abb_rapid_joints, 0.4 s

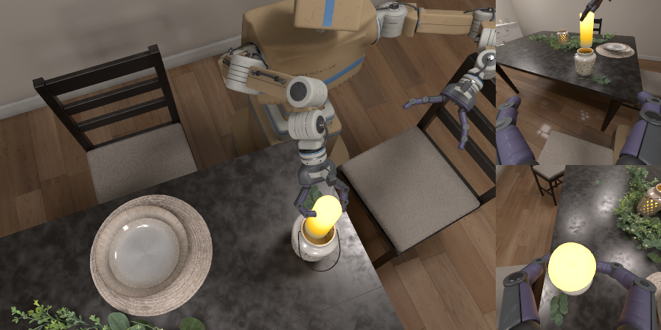R joints 150 12 -120 51 -72 24 -139, 622 -248 316, 69 1 -72, 1 -100 0, 57, tips 0 -45 146, 0 29 130. L joints 112 60 -69 107 -47 25 -173, 484 161 254, 39 -84 -38, -91 -42 0, 126, tips 0 94 133, 0 -94 134. Torso joints 260. Camera 845 -533 1294, -38 14 -91, 35 94 0
T_ROB_R: MoveAbsJ [150.1,11.6,-119.7,50.8,-72.3,23.9,-139.4], vmax, fine, tool0;
T_ROB_R: g_MoveTo 57.4;
T_ROB_R: Set_thumb [0.0,-45.4,146.2];
T_ROB_R: Set_index [0.0,28.6,129.7];
T_ROB_L: MoveAbsJ [112.0,59.9,-69.2,106.8,-47.4,24.9,-172.6], vmax, fine, tool0;
T_ROB_L: g_MoveTo 126.1;
T_ROB_L: Set_thumb [0.0,94.0,132.5];
T_ROB_L: Set_index [0.0,-93.8,133.7];
Set_torso [260.5];

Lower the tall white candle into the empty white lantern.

T_ROB_R: MoveAbsJ [153.7,2.8,-130.7,34.9,-73.4,38.5,-146.0], vmax, fine, tool0;
T_ROB_R: g_MoveTo 42.5;
T_ROB_R: Set_thumb [0.0,-25.4,143.8];
T_ROB_R: Set_index [0.0,10.9,123.9];
T_ROB_L: MoveAbsJ [113.3,59.7,-65.6,107.3,-50.1,25.0,-171.7], vmax, fine, tool0;
T_ROB_L: Set_thumb [0.0,93.9,132.6];
T_ROB_L: Set_index [0.0,-94.1,133.3];
Set_torso [223.4];
